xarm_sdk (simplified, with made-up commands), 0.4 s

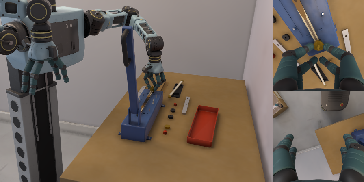R 329 -261 305, 0 0 -100, 0 100 0, 112, tips 19 -66 131, 19 66 131, -19 66 131, -19 -66 131. L 342 386 99, 0 9 -100, -99 10 0, 19, tips 19 17 130, 19 -17 131, -19 -9 128, -19 10 128. Base. Camera 1034 -813 640, -51 77 -38, 82 57 3
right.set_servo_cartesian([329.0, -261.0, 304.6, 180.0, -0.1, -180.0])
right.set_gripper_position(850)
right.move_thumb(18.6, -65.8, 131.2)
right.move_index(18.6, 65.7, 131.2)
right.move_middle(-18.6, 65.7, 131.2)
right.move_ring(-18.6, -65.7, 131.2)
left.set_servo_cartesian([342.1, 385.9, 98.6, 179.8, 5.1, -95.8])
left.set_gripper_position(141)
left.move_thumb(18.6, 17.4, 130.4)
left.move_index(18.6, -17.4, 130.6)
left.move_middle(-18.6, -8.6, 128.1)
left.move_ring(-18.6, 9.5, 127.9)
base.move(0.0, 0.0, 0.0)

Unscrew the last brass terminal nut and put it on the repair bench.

right.set_servo_cartesian([329.1, -261.0, 304.6, 179.9, -0.1, -180.0])
left.set_servo_cartesian([326.3, 379.2, 98.9, 180.1, 5.0, -39.1])
left.set_gripper_position(21)
left.move_thumb(18.5, 0.0, 124.2)
left.move_index(18.6, 7.3, 119.4)
left.move_middle(-18.6, 7.9, 120.4)
left.move_ring(-18.6, -6.2, 120.5)
